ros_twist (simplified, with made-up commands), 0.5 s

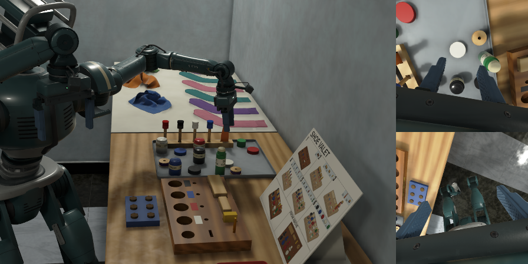R 396 -117 399, 0 0 -100, -10 -100 0, 110. L 281 649 169, 15 7 -99, 40 -92 0, 52. Base. Camera 1328 -725 859, -61 70 -39, 74 67 5

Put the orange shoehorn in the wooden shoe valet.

right_twist: {linear: {x: 0.000, y: 0.000, z: 0.000}, angular: {x: 0.00, y: 0.00, z: 0.00}}
right_gripper: {position: 0.110}
left_twist: {linear: {x: -0.157, y: 0.179, z: 0.034}, angular: {x: -0.07, y: 0.09, z: 0.60}}
left_gripper: {position: 0.052}
cmd_vel: {linear: {x: 0.000, y: 0.000}, angular: {z: 0.000}}
